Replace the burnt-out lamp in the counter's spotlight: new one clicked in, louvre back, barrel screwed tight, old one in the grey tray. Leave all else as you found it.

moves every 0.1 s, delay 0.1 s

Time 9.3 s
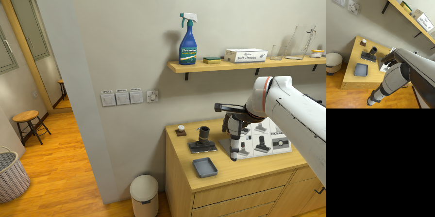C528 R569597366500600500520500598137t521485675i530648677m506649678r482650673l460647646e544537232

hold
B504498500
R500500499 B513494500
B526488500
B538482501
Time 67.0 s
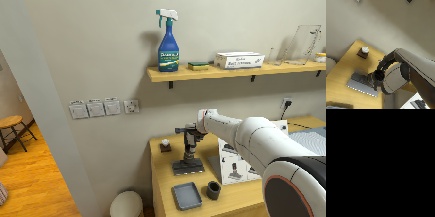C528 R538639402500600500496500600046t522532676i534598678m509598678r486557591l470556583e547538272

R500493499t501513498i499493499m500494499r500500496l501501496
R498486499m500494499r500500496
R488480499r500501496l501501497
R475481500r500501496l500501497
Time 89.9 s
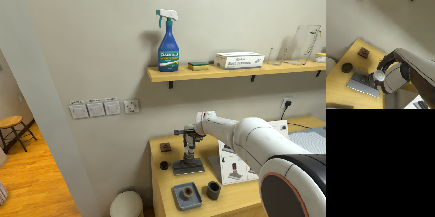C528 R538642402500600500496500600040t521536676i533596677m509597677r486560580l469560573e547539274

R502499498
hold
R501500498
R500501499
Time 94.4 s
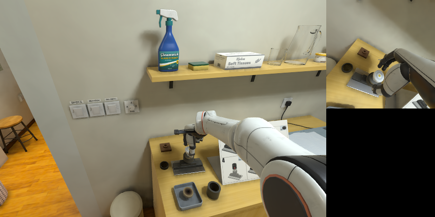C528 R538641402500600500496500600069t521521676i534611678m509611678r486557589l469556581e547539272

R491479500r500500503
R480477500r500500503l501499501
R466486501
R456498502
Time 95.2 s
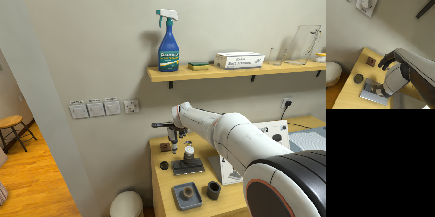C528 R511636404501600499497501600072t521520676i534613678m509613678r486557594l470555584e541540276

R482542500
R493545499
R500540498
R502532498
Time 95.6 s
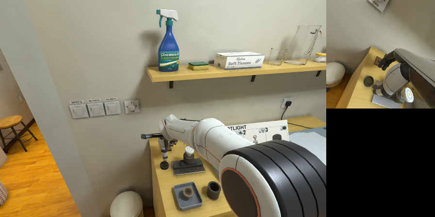C528 R504654404501600499496501600072t521520676i534613678m509613678r486557594l470555584e537543284

R502521499
R501513499
R501505499
R501501498
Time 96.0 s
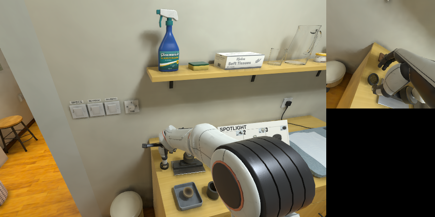C528 R504663404500600499496501600072t521520676i534613678m509613678r486557594l470555584e536545286

hold
hold
hold
R501503499t500505500i500495500m500495500
R501509498
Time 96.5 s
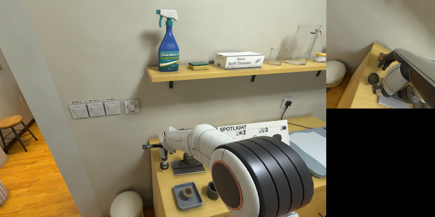C528 R504663404500600500496500600072t521520676i534613678m509613678r486557594l470555584e536545287

R502516498t500505500i500495500m500495500
R501519498i500499500m500499500
R501516499t500506499i500498500m500497499r500501498l500501498
R501509499t500503500i500496500m500495500r500500501l500500501
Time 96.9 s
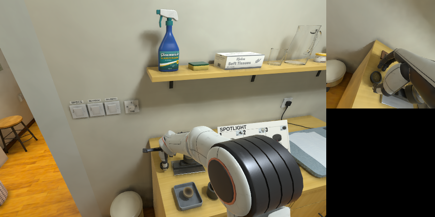C528 R504670403500600499496501600061t522525676i534608678m509608678r486557594l470555584e535547290

R501503499t500508500i500490500m500490500r500500501l500500501
Rt500505500i500493500m500494500
Ri500499500m500499500r500500499l500500499
Rt500508499i499498500m500498499r500500496l501500496
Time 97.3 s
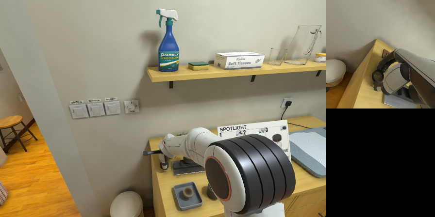C528 R504672404500600500496500600047t522532676i534600678m509600678r486557594l470555585e535547291

Rt501511498i499496499m500496498
Rm500495498r500500496l501501496
R501498498t500510498i500493498m500493498r500500496l501501496
R501492498i500493499r500500496
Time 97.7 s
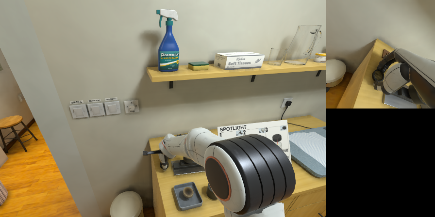C528 R504672403500600500496500600045t522534676i533601678m509600677r486557589l470556580e535547290

R501483499m500494499r500501496l501501497
R501469499t501511498i499495499r500501496l500501497
R501458499
R501449499r499501496l500501497
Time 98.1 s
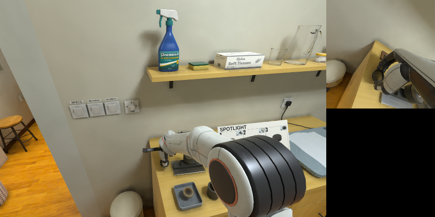C528 R505663403500600500497500600045t521534676i534600678m509599678r487558584l470557576e537544284

R502447499
R508447499r499501497l500501497
R518451498
R533462497r500502498l500501499
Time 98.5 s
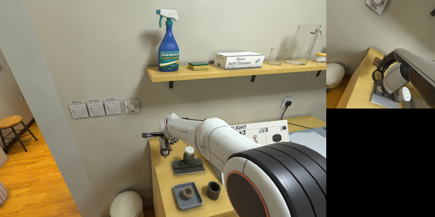C528 R507641403500600500496500600045t522534676i534600678m509599678r486558581l469559573e540540276

R545475496
R551486496
R551493497r499502499
R545498497
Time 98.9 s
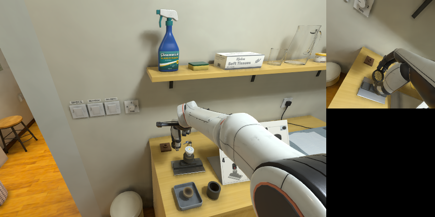C528 R526631402500600500496500600045t522534676i534600678m509599678r486560579l469559572e545538270

R536501497
R521505497
R507508498
R501507499
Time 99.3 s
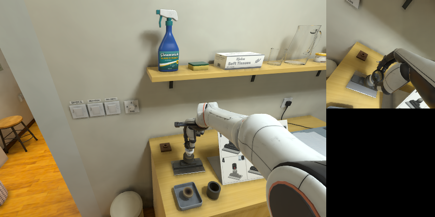C528 R538633402499600500496500600045t522534676i534600678m509599678r485561579l469559572e547538270

hold
hold
hold
hold
hold
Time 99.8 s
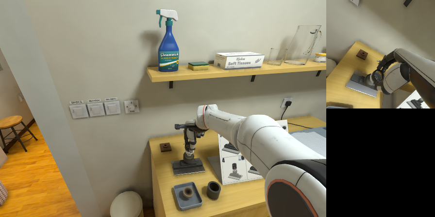C528 R538634402500600500496500600045t522534676i534600678m509599678r485561579l469559572e547538270

hold
R501500498
R500502498
R500504497
R500505498
R501505498
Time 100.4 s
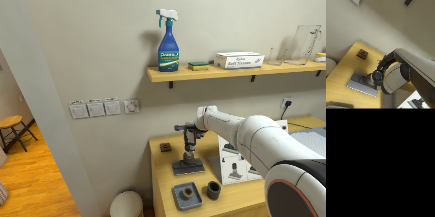C528 R538636401500600500496500600045t522534676i534600678m509599678r485561579l469559572e547538271

R501505499
R501505499
R500504499
R501499499
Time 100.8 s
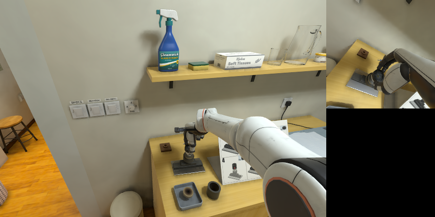C528 R538638401500600500496500600045t522534676i534600677m509599678r485561579l469559572e547538271

hold
R500499499
R500499498
hold
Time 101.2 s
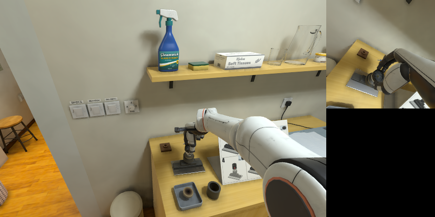C528 R538638401500600500496500600045t522534676i534600677m509599678r485561579l469559572e547538271

hold
Rt501510498
R500498499t500504500i500498500m500498500
Rt500499500i500501500m500501500
Rt500499500
Rt500499500i500502500m500502500
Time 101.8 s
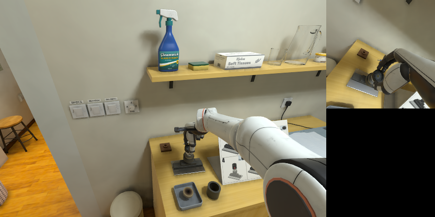C528 R538638401500600500496500600048t521532676i534601678m509600678r485561579l469559572e547538271

Rt500498500i500502500m500502500
Rt500496500i500504500m500504500
Rt500490500i500510500m500510500r500498506l501497504
Rt500490500m500510500r500498505l500498504
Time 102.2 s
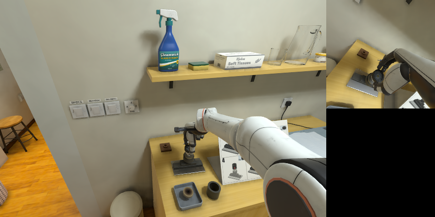C528 R538638401500600500496500600057t521528676i534606678m509605678r485560580l469559573e547538271

Ri500507500m500508500r500497510l501497508
Rr500500506l500499505
Rr500500505
R501498499t500499500r500500503l501500502
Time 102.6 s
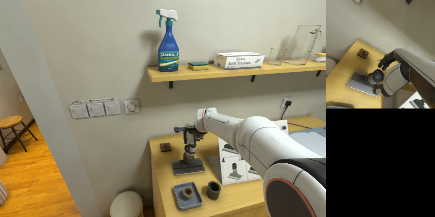C528 R538638401500600500496500600072t521520676i534613678m509613678r486558589l469556581e547538271

R501492499r500500503l501500502
R502485497l501500502
R506480490500497500500r500499502l500500502
R512481480500494500500l501500502
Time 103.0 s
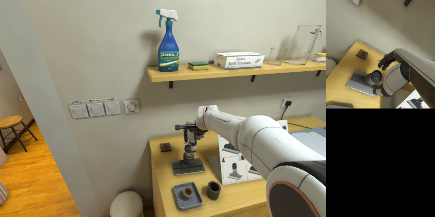C528 R540631399500600500493500600072t521520676i534613678m509613678r486558593l469556583e547538268

R519491468500491500500
R525503459500488500500r500500501
R527509456500487500500
R527509456499487500500
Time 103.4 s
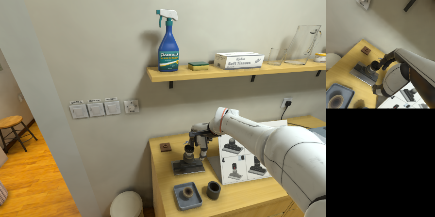C528 R548632384501600501478499598072t521520676i534613678m509613678r486557594l470556584e548536255

R527510456498487501500
R526512458498487501500
R522518464499488500500
R518525471499491500500
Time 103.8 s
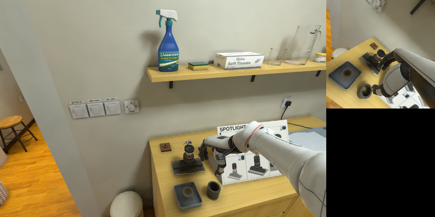C528 R559638367500600502460498592072t521520676i534613678m509613678r486557594l470556584e547535247

R512530481498495500500
R507530489
R503523495
R501514498
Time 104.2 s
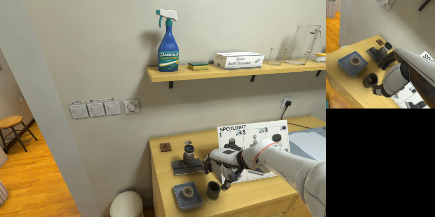C528 R562649361500600500456499590072t521520676i534613678m509613678r486557594l470556584e548535250

R500506499
R500501499
hold
hold
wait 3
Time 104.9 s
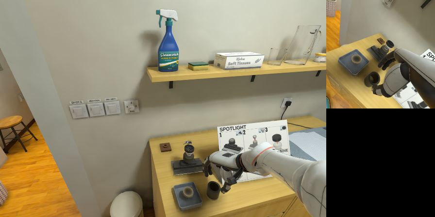C528 R562651361500600500456500590072t521520676i534613678m509613678r486557594l470556584e548535251

R500500500
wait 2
R500501500t500501500m500499500
R500507500t500502500i500499500
R499516500t501510499i499495500m500495499r500500497l500500498
R499525500t500502500i500499500m500499500r500499500l500499500
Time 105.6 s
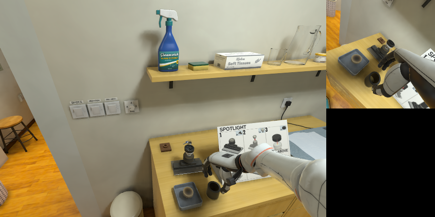C528 R562655362500600500456500590068t522523676i534612678m509612678r486557594l470556584e549536253

R500529500t500508499i500496500m500495499r500500497l500500498
R500525499t499500500i500499500m500499500r500500501l500500501
R500517499t500498500i500493500m500493500
R501507499t500496501i500489501m500490501r500500502
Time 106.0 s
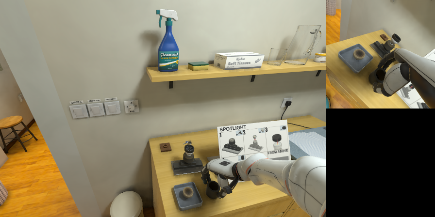C528 R562666362500600500456500590060t521525676i533606678m509606678r486557593l469556584e552536260

Rt500508500i500497500m500497500r500500499l501500499
Rt501521497i499495499m500495498r500500496l501501496
Rt502528495i499493498m500494497
Rt502521496i499489498m500490497r500500496l501501496
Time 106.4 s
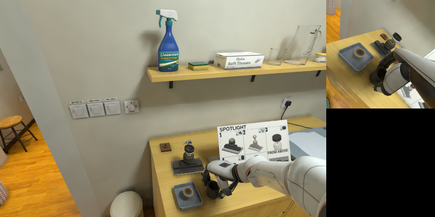C528 R562666361500600500456500590051t522532676i533604678m509604677r486557590l470556581e552536260

Rt501521496i499485497m500486496r500500496l501501497
R500498500t501521495r500501496l501501497
R500492500t501522495r500501496l500501497
R500483500t502523495r500501496l500501497
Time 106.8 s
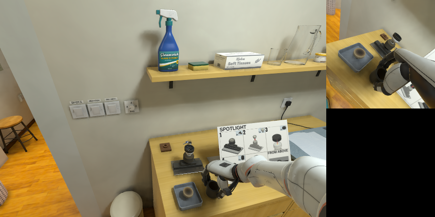C528 R562664362500600500456500590051t521531676i534602678m509602677r486558585l470558577e552536259

R500469499
R500457500r500501496l500501497
R497449504
R494449509499501500500
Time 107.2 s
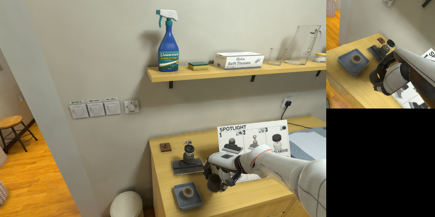C528 R561648363500600501456499590051t521531676i534602678m509602677r486559581l469559573e548535250

R488453520499505500500t502524495r499502498l500500499
R483461529499510500500
R478468537500512500500
R476475540501512500500
